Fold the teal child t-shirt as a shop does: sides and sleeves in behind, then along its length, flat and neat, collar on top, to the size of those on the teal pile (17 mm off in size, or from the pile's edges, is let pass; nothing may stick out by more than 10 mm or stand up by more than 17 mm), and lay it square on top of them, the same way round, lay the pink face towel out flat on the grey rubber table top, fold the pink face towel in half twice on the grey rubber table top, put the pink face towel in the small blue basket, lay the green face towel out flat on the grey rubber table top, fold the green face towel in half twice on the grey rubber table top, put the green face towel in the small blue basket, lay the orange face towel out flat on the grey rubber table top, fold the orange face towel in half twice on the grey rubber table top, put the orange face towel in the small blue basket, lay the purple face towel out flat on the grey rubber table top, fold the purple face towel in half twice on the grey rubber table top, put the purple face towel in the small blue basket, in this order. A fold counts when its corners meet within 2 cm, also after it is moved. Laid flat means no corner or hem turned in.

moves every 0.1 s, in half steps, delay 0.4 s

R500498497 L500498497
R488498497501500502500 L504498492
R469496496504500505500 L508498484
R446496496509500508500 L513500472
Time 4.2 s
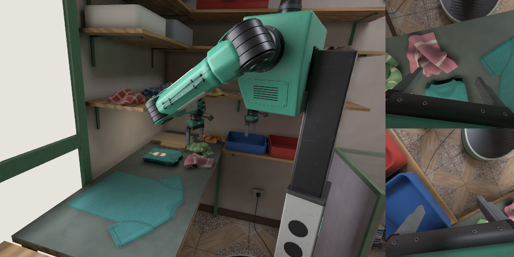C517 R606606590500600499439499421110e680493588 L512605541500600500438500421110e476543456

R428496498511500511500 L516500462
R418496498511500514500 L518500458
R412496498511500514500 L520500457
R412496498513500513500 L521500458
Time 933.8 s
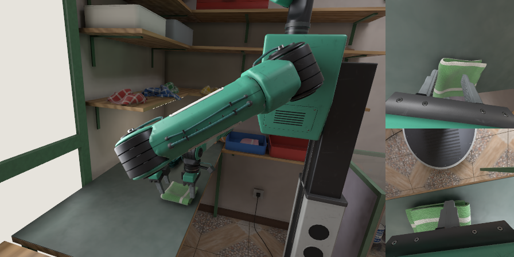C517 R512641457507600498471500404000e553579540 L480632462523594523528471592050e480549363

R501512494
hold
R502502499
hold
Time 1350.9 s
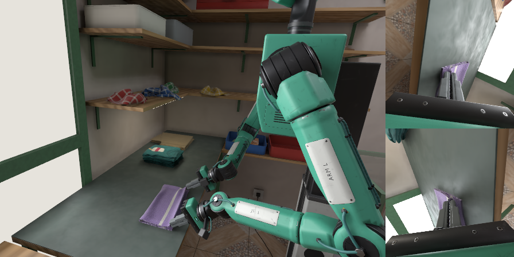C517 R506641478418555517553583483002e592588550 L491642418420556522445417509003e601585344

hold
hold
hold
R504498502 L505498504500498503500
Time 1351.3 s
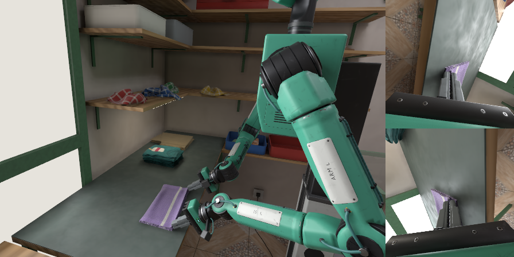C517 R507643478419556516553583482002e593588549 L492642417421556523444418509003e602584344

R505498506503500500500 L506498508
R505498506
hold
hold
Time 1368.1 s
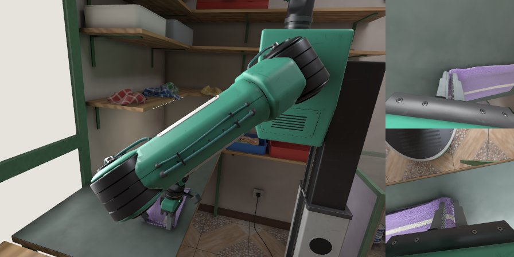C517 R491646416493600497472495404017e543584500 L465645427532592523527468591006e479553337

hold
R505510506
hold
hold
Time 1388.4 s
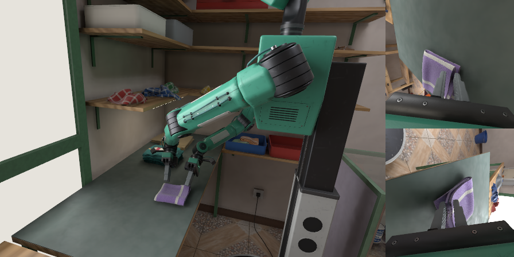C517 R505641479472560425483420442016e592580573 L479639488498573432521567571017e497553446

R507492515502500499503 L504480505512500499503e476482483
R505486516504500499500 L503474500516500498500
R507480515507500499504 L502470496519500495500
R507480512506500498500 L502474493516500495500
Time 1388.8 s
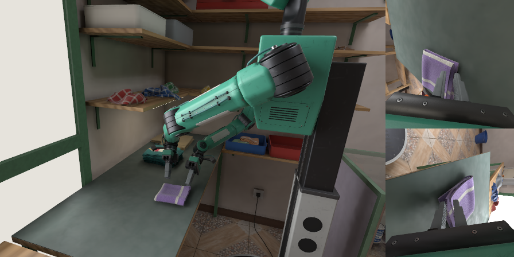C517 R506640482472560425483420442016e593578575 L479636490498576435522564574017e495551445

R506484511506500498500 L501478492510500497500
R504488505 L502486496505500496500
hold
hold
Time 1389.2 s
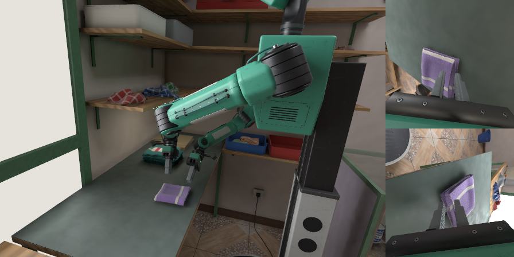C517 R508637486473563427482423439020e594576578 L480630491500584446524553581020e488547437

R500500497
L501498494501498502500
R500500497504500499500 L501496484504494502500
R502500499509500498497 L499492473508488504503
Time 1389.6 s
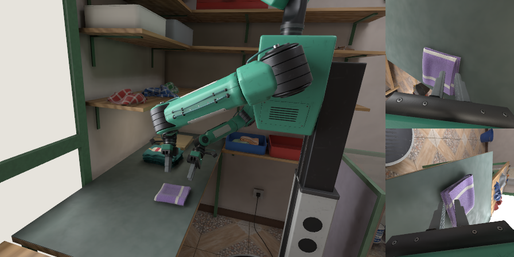C517 R508636487473565429481424438020e595574580 L480628491501586448525550583020e485546433

R503500498515500496500 L499488463512480506500
R503502498518500494497 L498486456513476507500
R503502500519500495500 L499486453515474509500
R503502500519500495500 L500488454515472509503
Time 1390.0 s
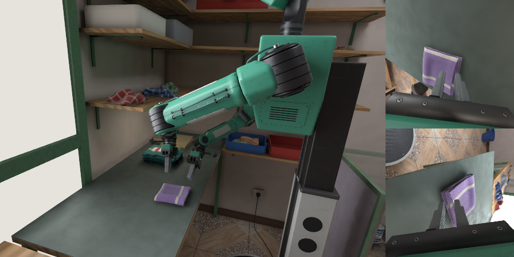C517 R508636487474566430481425436019e594574580 L480628489502587450522548585020e484546431

R503502500519500495500 L504490456516472508500
R503502500518500494497e474500495 L505492458515474506500
R504502499518498494500 L506496459513474507500e491498433
R503502498516498495500 L506498462515474509503
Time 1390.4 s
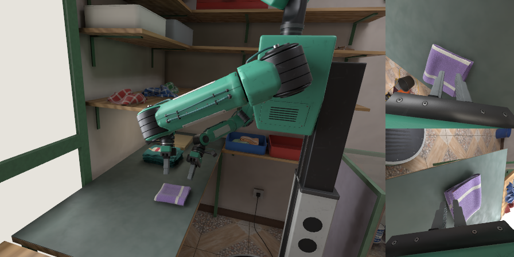C517 R508637488476576439478435427014e592574579 L479625480504592460502540592026e478546416

R503504498516500495500 L509498463516474508500
R502504499516500495497 L512500463516474508500
R502502499515500493500 L512500463515474509500
R502502499515500493500 L513498465513474507503
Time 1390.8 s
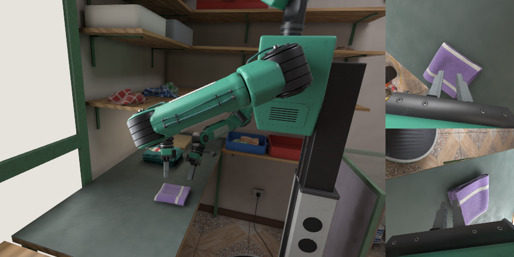C517 R509637488480584450476446419011e587575578 L480624471505596472481528594029e476546399

R502504499516500495500 L515498468515474506500
R503506498516500495500 L515498471516474508500
R503506498516500495500 L515500471515472509500
R502504499516500495497 L516498472515472509503
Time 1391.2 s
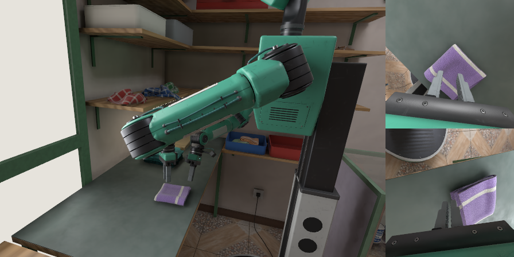C517 R509638488484590460474457413006e583576576 L482624463503599485461515591032e476547384

R502504499515498493500 L519500475515474509500
R503506500515500493500 L518500478515474509500
R502506499516500495500 L520504480516474508500
R503506500516500495500 L520504480516474508503
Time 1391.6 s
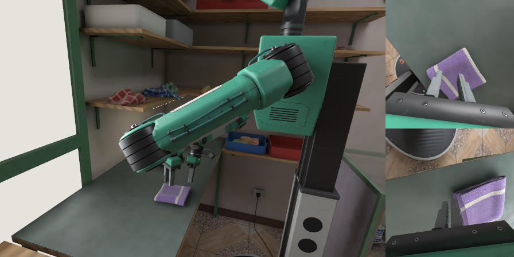C517 R509640487488595472473469409006e579577573 L485624457499600497443502582035e480548370

R503508498515500493500 L521506481513474507500
R502508499516500495500 L521508481515474509500
R502508499516500495500 L522510483515474509500
R503508500514500495500 L522508486516476508500
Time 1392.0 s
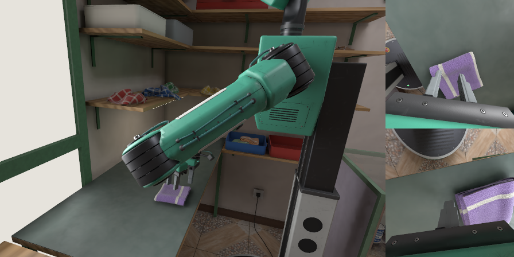C517 R509642487492598483472482406000e574578569 L489625452492599508428489568038e485551359

R503506500512500496500 L519506488512480506500
R501504502509500498500 L515504493508486504503
R502502499504500499500
L503500500501498502500
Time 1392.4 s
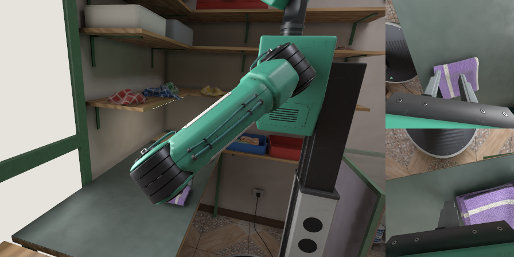C517 R509644487497600495472494404000e569579564 L493627448484597516417478551038e492554350

hold
hold
hold
hold
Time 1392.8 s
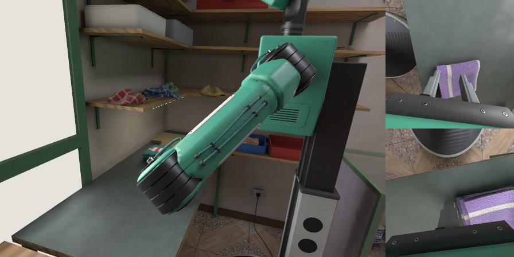C517 R509645487498600500472500404000e566580561 L496628447480596520413473542041e496556346

hold
hold
L502500503
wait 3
R503502500
R503508500
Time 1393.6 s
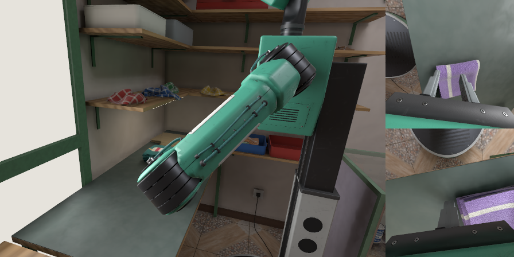C517 R509645487498600500472500404000e566580561 L495628447480596520413473542041e496556346

R503510500
R501508502
hold
hold
hold
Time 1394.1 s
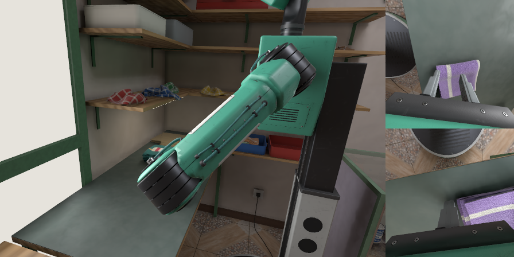C517 R509646487498600500471500404000e566580561 L495628447480596520413473542041e496556346

R502498499
R502498496
R501500494
R499500493502498499500
R499498493
R499498493500500500500
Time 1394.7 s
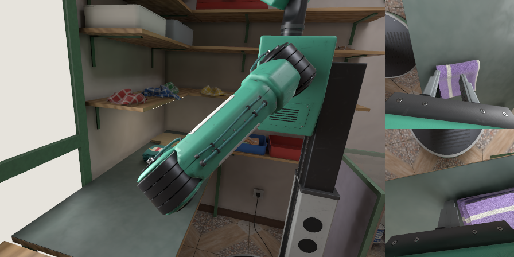C517 R509647487498600500472500404000e567580561 L495628447480596520413473542041e496556346

R501500492
R501498492
R501498494
R499498496
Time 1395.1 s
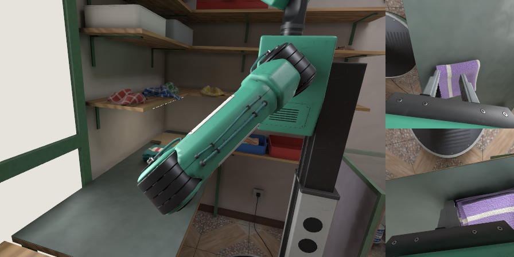C517 R509647486499600501472500404000e565581559 L495628447480596520413473542041e496556346

hold
hold
hold
hold
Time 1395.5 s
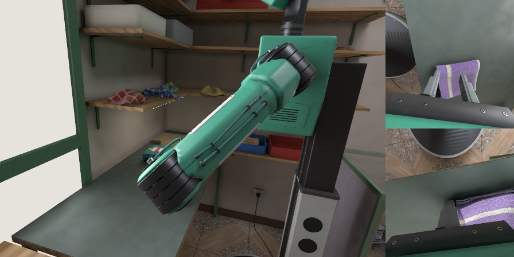C517 R509647484499600501472500404000e565581558 L495628447480596520413473542041e496556346

R504498505e498492507
R505498509
R504498512
R506498511
hold
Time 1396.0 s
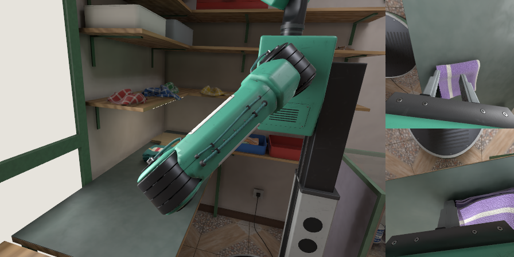C517 R508647484499600501472500404000e565581558 L495628447480596520413473542041e496556346

R502498503
hold
hold
R505490504504496505508 L504502502500498500500
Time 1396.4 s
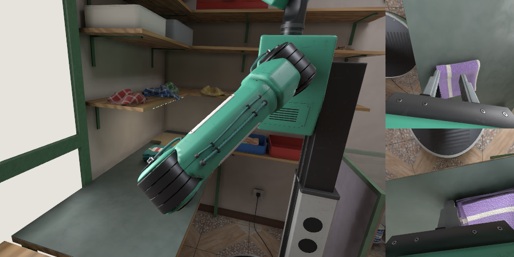C517 R509647486499600501472500404000e565580560 L495628447480596520413473542041e496556346

R509480505509488508514 L508504504501496502500
R515474506513480510500 L511504504502494503500
R518472506516476511503 L511504504504494502500
R517476502517474512500 L508504504
R516482498517474512504 L507502502501498502500
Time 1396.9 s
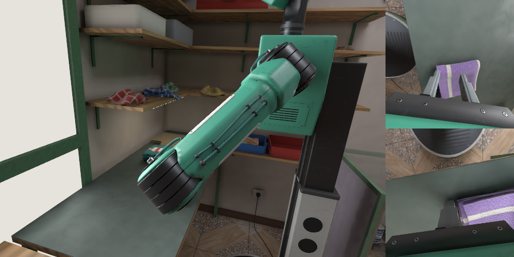C517 R509646486497600502473501404000e566580560 L496628447480596520413473541041e496557347

R516486495517476512500 L506502501501498502500
R517486492517476512503 L506502501501498502500
R517488489517474512500e479494493
R517488489519474511503 L504500502500498500500
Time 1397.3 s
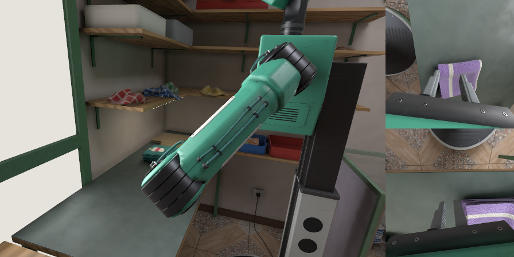C517 R513641487488599511490510401017e564578562 L497629448478595521412471538041e498558347

R517488489519474511500
R517490486517474512504 L504500502501498502500
R520492487517474512500
R520492487517476512503 L504500502503498500500
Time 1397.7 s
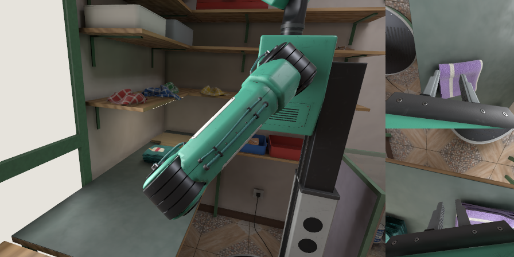C517 R516638486476595520507523403024e561577562 L498630448477595522412470536041e499559347

R517492486517476512500 L503500500
R516494485517474512503e478494484 L503502500501498502500e497498502
R516496485517474512500 L504502502501498502500
R516498485517474512500 L504500502501496502500
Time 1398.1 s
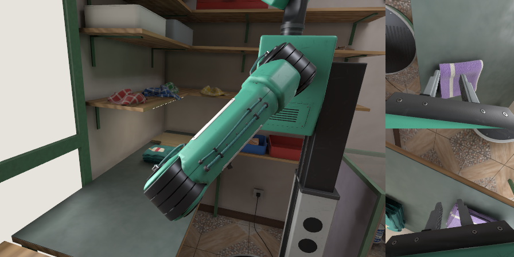C517 R519636483462589527523537410031e558576559 L498630449476595522411469535041e499560347

R517498486517476512500 L506500501
R517496486517476512505 L506500501501498502500
R518498484517474512500 L506502501503498500500
R516500482517474512503 L504502502503496500500
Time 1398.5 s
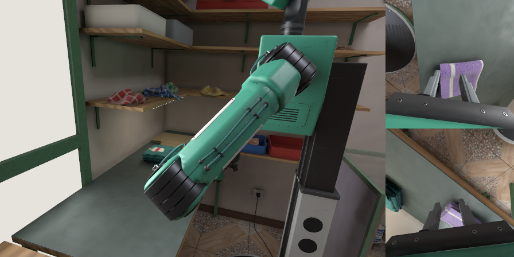C517 R523635480449581529535551421037e554576556 L499631449475594523411468533041e499560347

R516500482517474512500e492504481 L504502502
R516500482519474511500e507512487 L506502501501498502500
R517500479517476512500e519518488 L506502501501496502500
R517500479517476512504e520518490 L506504501
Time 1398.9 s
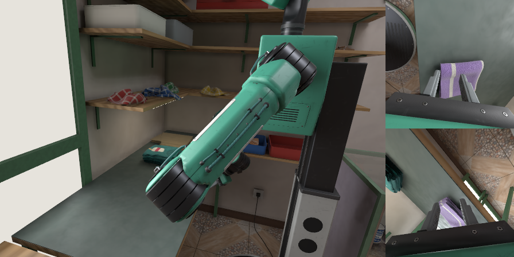C517 R526635476436572528544564437042e551576552 L499631449474594524411467531041e500561347

R517504476517474512500e518518491 L504504502
R516508475517474512500e521518491 L505504504
R515512473517474512500e523518490 L507506502
R515514473516476511503e521516488 L507506502501500502500
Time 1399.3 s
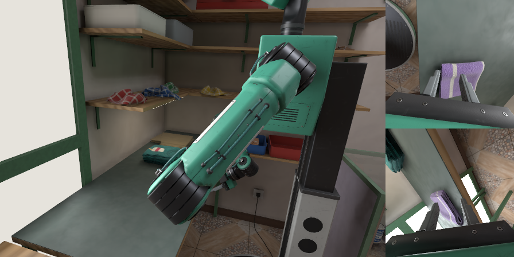C517 R529635472425562523548575455045e552579548 L500632449473593524410467528041e501562347

R512512476512480509500e518514491 L507506502
R508508484509486505500e512510496 L506504501
R504504492505492504500e506504498
hold
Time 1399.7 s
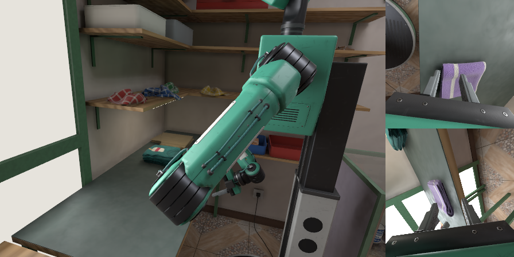C517 R532637466416552515547584475049e557583545 L500634449473593524410466527041e502563347

R503500500
hold
hold
R501498502
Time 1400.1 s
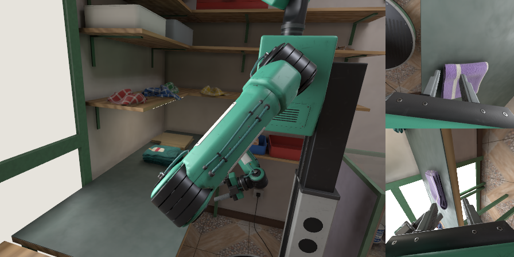C517 R534639463412547509545588486052e560585543 L501635450472593524410466527041e502564347

hold
R500498503
hold
hold
hold
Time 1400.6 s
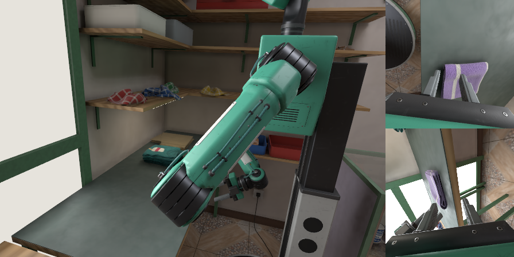C517 R534639463412546509545588486052e560585543 L501635450472593524410466527041e502564347

L501508502499500498500
L500518503
L500528503499498496500
L501532504499498493500
L501526504
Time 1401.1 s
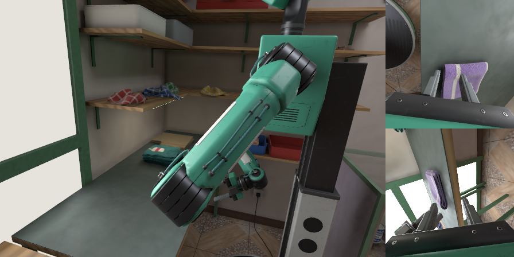C517 R534639463412546509545588486052e560585544 L501635450472593524410466527041e502564347

L501518502499500498500
L503508500
hold
hold
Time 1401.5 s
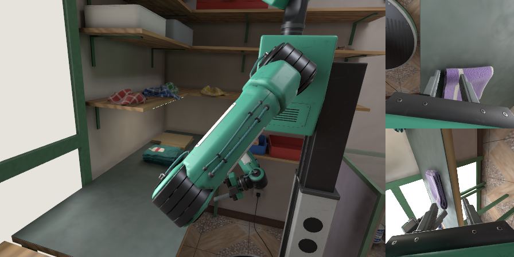C517 R534639463412547509545588486052e560585544 L501641450475594523409469526041e503565349

L501500502
L501502502
L501504502
hold
L501502502
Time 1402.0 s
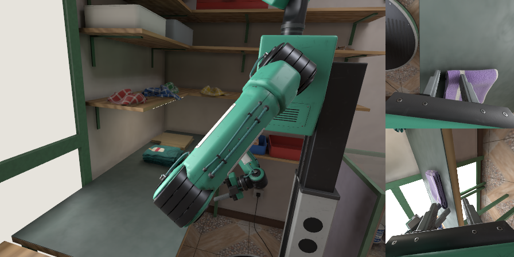C517 R534639463412546509545588486052e560585544 L500643450476594523408470527041e503566350

L501504502
hold
hold
L498502501501500502494
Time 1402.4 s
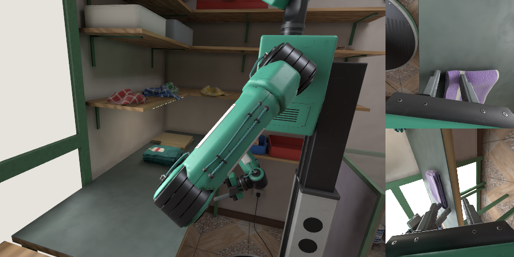C517 R534639463412547509545588486052e560585544 L500644451476594523408470527041e503566350

L497502502502500506500
L494502502503500510493
L495500504503500508494
L492500503502500506500
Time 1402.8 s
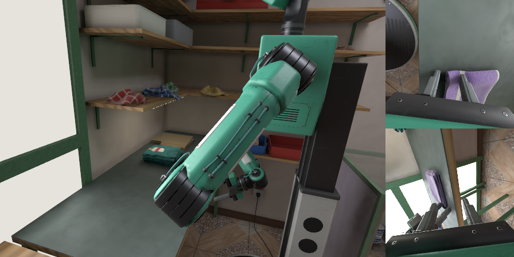C517 R534639463412546509545588486052e560585544 L500644451476594523408470527041e503566350

L494498505501500504493
L494498505
L495498504500500500494
L494498502
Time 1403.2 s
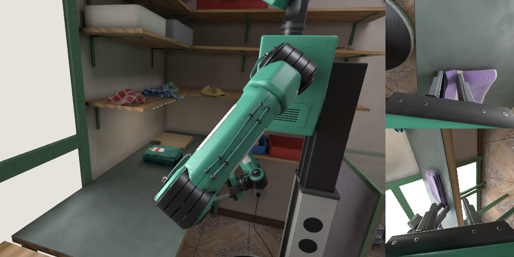C517 R534639463412546509545588486052e560585544 L499645451472593524410466526029e504567350

L494498502500500500494
L495498504
L497500502500500500496
L498502501
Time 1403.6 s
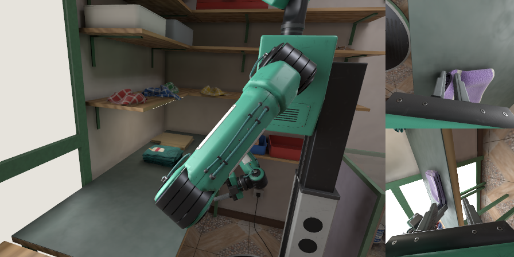C517 R534639463412547509545588486052e560585544 L498644451471592525410464526016e504567350

hold
L500504500500500500497
hold
L500504500498500501500
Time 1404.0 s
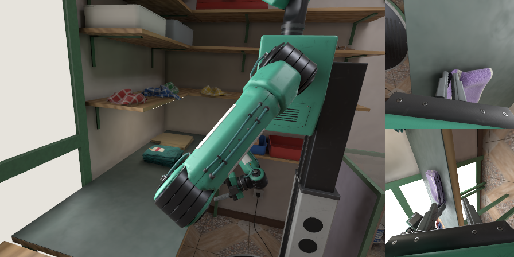C517 R534639463412546509545588486052e560585544 L497644452471592525410465526009e503567350

hold
L503506500500500500497
L503506500
L502506499498500501504
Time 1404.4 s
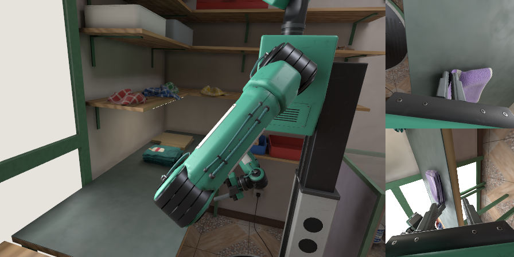C517 R534639463412546509545588486052e560585544 L496644452471592525410465526007e503567350

hold
hold
L503506500499500498500
hold
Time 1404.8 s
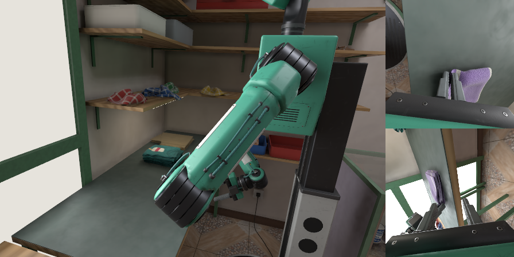C517 R534639463412546509545588486052e560585544 L496644452470592525410464526006e503567350

hold
hold
L504502499500500503500
L509500498502500506500
L515500496502500509500
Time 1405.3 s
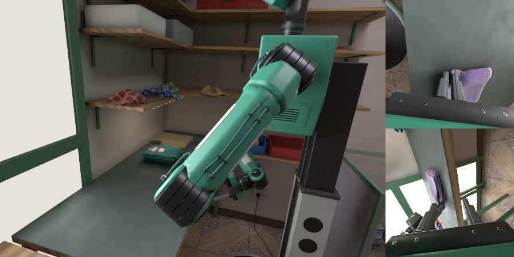C517 R534639463412546509545588486052e560585544 L496644452471592525410464526006e503567350

L521498494502500509500
L527498492501500507500
L529498488502500506500
L526498482
L524500476
